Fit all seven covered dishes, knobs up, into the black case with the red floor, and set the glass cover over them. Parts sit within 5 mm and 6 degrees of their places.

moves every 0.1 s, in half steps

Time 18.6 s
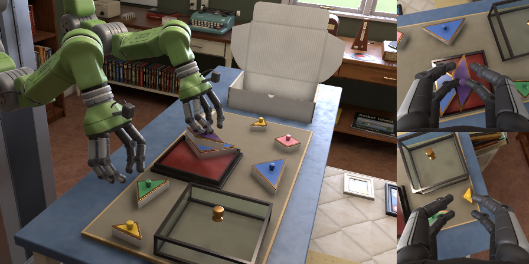C528 R469615421535590474440500420034t518475647i518525647m482525647r482475647e393597478 L514621485541586470441500419026t518521646i518479647m482487645r482513645e435583558

L480522419498508499500
L484532439498508499500
L490536465
L496536489
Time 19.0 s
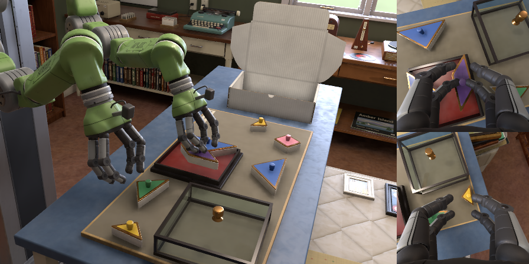C528 R469615421535590474440500420034t518475647i518525647m482525647r482475647e393597478 L511627471540586468438500422026t518521646i518479647m482487645r482513645e437584551

L499522502
hold
hold
hold
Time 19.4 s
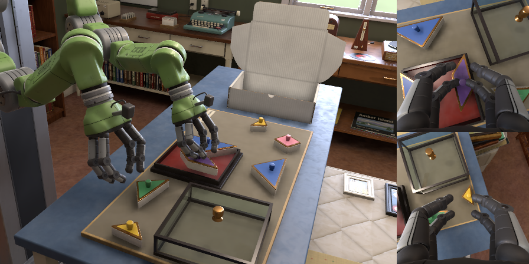C528 R469615421535590474440500420034t518475647i518525647m482525647r482475647e393597478 L510630471540586468438499422026t518521646i518479647m482487645r482513645e436585551

hold
L497500503502500501500
L496502505
L497504503
